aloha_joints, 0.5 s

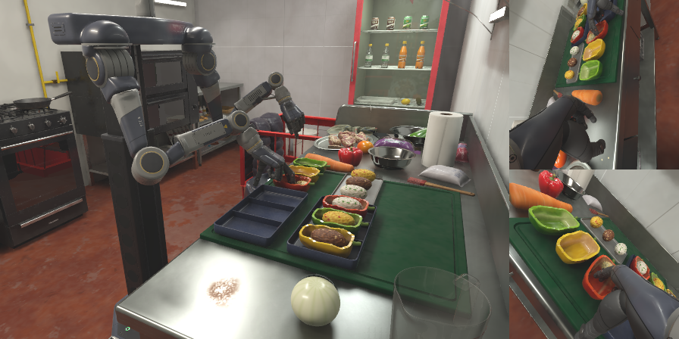R joints 11 34 -70 92 5 -75 46, 466 52 913, 2 0 -100, 95 31 2, 96, tips 15 -12 123, 23 106 124, 6 106 125, -10 40 66, -21 39 60. L joints 72 25 -28 104 42 -103 -76, 390 434 987, 12 31 -94, -72 68 13, 21, tips 15 -22 124, 15 -72 125, 6 -44 74, -10 -40 66, -21 -39 60. Torso joints 671. Base. Camera 890 -904 1350, -43 83 -35, 89 46 -1
[1.258, 0.431, -0.491, 1.824, 0.730, -1.794, -1.331, 0.22, 0.015, -0.022, 0.124, 0.015, -0.072, 0.125, 0.006, -0.044, 0.074, -0.010, -0.040, 0.066, -0.021, -0.039, 0.060, 0.200, 0.594, -1.230, 1.598, 0.095, -1.311, 0.799, 1.00, 0.015, -0.012, 0.123, 0.023, 0.106, 0.124, 0.006, 0.106, 0.125, -0.010, 0.040, 0.066, -0.021, 0.039, 0.060, 0.671, 0.000, 0.000, 0.000]

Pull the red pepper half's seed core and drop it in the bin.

[0.978, 0.547, -0.568, 1.722, 0.843, -1.821, -1.193, 0.22, 0.015, -0.022, 0.124, 0.015, -0.071, 0.125, 0.006, -0.044, 0.074, -0.010, -0.041, 0.065, -0.021, -0.039, 0.060, 0.196, 0.598, -1.225, 1.588, 0.114, -1.316, 0.794, 1.00, 0.015, -0.012, 0.123, 0.023, 0.106, 0.124, 0.006, 0.106, 0.126, -0.010, 0.040, 0.066, -0.021, 0.039, 0.060, 0.671, 0.000, 0.000, 0.000]
